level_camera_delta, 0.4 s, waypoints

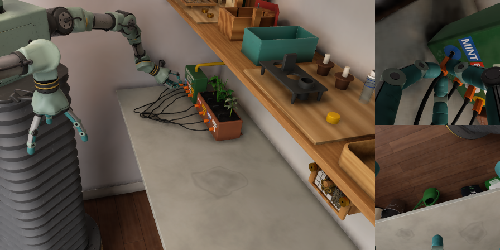R -331 614 826, 0 100 0, 51 0 86, 142, tips 0 -82 147, 71 41 147, -71 41 147. L 8 918 1759, 77 60 23, 57 -80 17, 10, tips 0 21 147, 9 0 143, -9 0 143. Base. Camera 1765, 4 56 83, 100 -7 0

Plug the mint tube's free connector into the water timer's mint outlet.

R500500500500500500500 L505500501501500498501t500497499i480505487m520503488 B500500500
